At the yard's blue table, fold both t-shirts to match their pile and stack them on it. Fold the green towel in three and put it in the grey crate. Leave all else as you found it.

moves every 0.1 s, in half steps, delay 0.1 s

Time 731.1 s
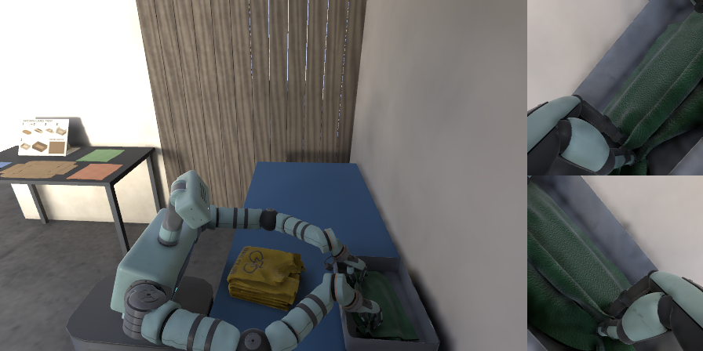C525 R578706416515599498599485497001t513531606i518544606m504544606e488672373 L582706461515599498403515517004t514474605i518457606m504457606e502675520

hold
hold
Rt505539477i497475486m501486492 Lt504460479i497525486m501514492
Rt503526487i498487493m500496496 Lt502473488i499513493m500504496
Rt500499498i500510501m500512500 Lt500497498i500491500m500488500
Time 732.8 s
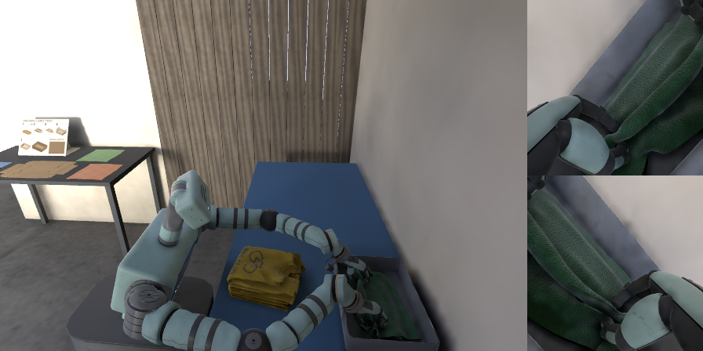C525 R579707416515599498599485497009t515535599i518553603m504561603e489672373 L583707461515599499403515517011t514465599i518445603m504438603e502676519

Rt499499501i500496500m500496501 Lt499502502i500504500m500503501
Rt499497502i500497500 Lt499504502i500503501
Rt499497502i500497500 Lt499504502i500502501m500501501
Rt499496502i500499501m500499501 Lt499504502
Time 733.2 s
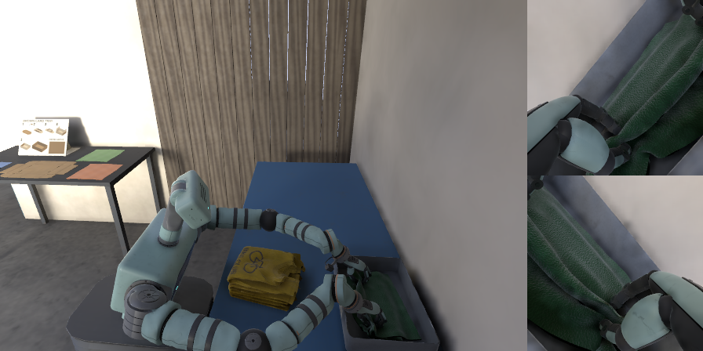C525 R579707416515599498599485497010t514532602i518553604m504556604e488672373 L583707461515599499403515517010t514467602i517446604m504443604e502676519

Rt499497501 Lt499504501i500501500
Lt499503501i500500501m500501500
Rt499498500 Lt499503501i500499500
Rt499498501i500501500
hold
Lt500501500
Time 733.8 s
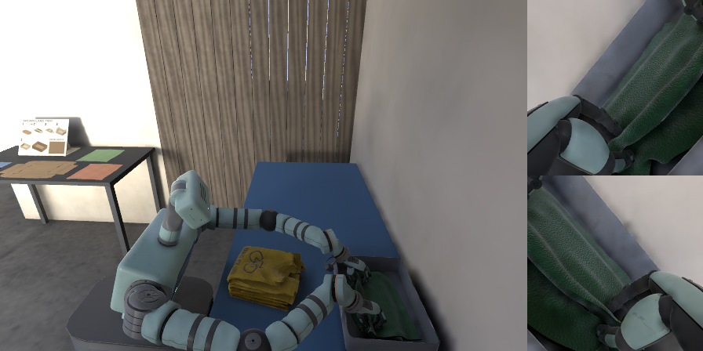C525 R579707416515599498599485497014t513527604i518552605m504555605e488672373 L583707461515599499403515517016t513474604i517446605m504443605e502676519

Rt500499500 Lt500504500
Lt498517500
Lt497523500
hold
hold
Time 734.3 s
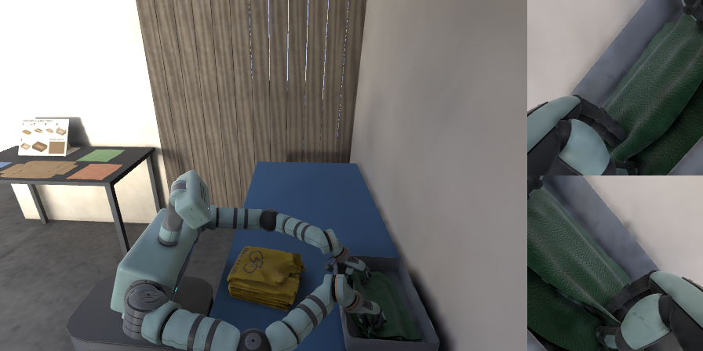C525 R579707416515599498599485497015t513526604i518552605m504555605e488672373 L583707461515599499403515517028t511485604i517446604m504443605e502676519

hold
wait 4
Rt499490500
Rt497477500
hold
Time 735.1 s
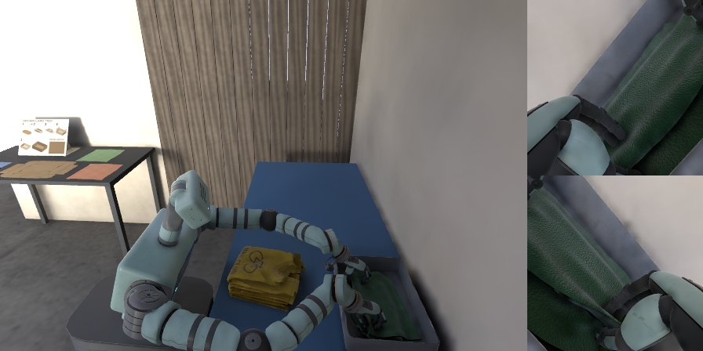C525 R579707416515599498599485497017t513525604i518552605m504555605e488672373 L583707461515599499403515517035t510493604i517446604m504444604e502676519

hold
hold
hold
hold
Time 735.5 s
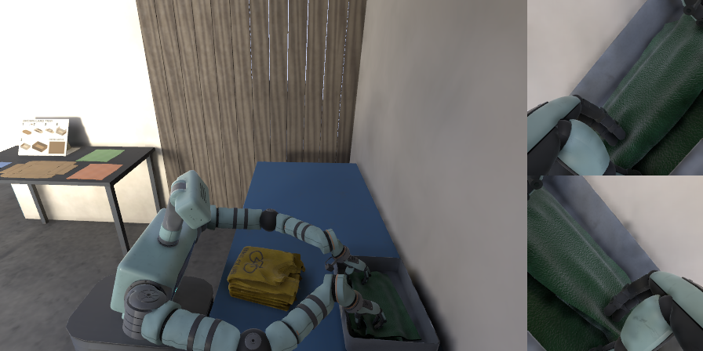C525 R579707416515599498599485497036t510505604i518552605m504555605e488672373 L583707461515599499403515517035t510493604i517446604m504444604e502676519

hold
hold
Rt503512500i500515500m499512500 Lt503491501i500487501m500489501
Rt504514500i500517500m499514500 L498498501499500498500t504490501i500485501m500488501
R498498501501500498500t504515500i500517500m499514500 Lt504489500i500484500m499487500
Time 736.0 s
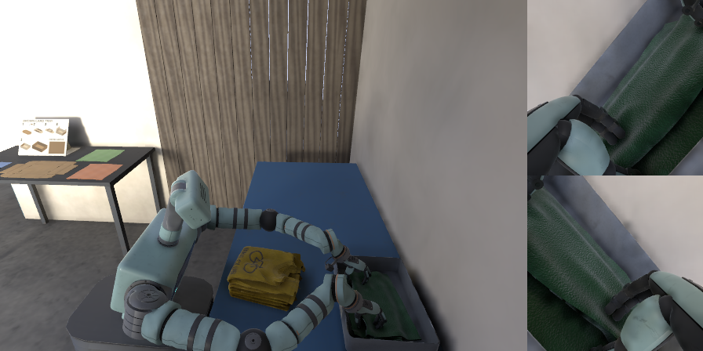C525 R579707416515599498599485497038t511508604i518558605m504560605e488672373 L582707461515599499403515517037t511491605i517441605m504440605e502676519

Rt503510500i500511500m500509500 L498498501501500498500i500490499m499492500
R498498499499500496500m500504500 L498498501501500496500t502496499
R496496499t501502500i500502500m500501500 L496496501499500496500i501500500m500499500
R496494499499500496500t500503500m500503500 L496496501499500496500t500497500i500501501m500499500
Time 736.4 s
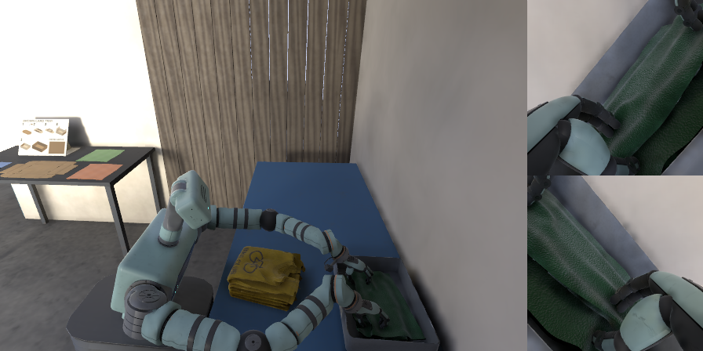C525 R579707416517599498598483497038t514520604i518572605m503571605e488673372 L583707461517599498403517517040t514482604i518429604m503430605e502676520

R496496501500500494500t499505499i500494500m500498500 L498496499500500494500t499493499i500506501m501503500
R496496501500500494500t500510498i500490500m500496500 L498496499500500494500t499487497i499511499m501505499
Rt500513497i500488500m500493500 L496496501499500496500t500484495i500513498m500507499
R498496501501500498500t500508498i500493500 Lt500490498i500509499
